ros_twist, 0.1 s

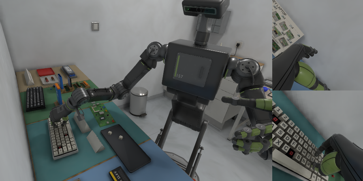R 518 -496 47, -15 -33 -93, 86 -51 4, 7, tips 14 31 125, 16 62 126, 6 44 68, -10 41 60, -21 40 55. L 524 200 433, 33 -93 -17, -92 -35 14, 96, tips 15 12 123, 21 -106 124, 4 -106 125, -13 -107 122, -28 -104 102. Base. Camera 895 165 633, -77 -45 -46, -54 84 8

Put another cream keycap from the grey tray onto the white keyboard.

right_twist: {linear: {x: -0.022, y: 0.014, z: 0.014}, angular: {x: 0.11, y: 0.17, z: 0.05}}
right_gripper: {position: 0.019}
right_thumb: {thumb_x: 0.000, thumb_y: 0.000, thumb_z: 0.000}
right_index: {index_x: 0.000, index_y: 0.000, index_z: 0.000}
right_middle: {middle_x: 0.000, middle_y: 0.000, middle_z: 0.000}
right_ring: {ring_x: 0.000, ring_y: -0.010, ring_z: 0.011}
right_little: {little_x: 0.000, little_y: -0.005, little_z: 0.016}
left_twist: {linear: {x: 0.000, y: 0.000, z: 0.000}, angular: {x: 0.00, y: 0.00, z: 0.00}}
left_gripper: {position: 0.096}
left_thumb: {thumb_x: 0.000, thumb_y: 0.000, thumb_z: 0.000}
left_index: {index_x: 0.000, index_y: 0.000, index_z: 0.000}
left_middle: {middle_x: 0.000, middle_y: 0.000, middle_z: 0.000}
left_ring: {ring_x: 0.000, ring_y: 0.000, ring_z: 0.000}
left_little: {little_x: 0.000, little_y: 0.000, little_z: 0.000}
cmd_vel: {linear: {x: 0.000, y: 0.000}, angular: {z: 0.00}}
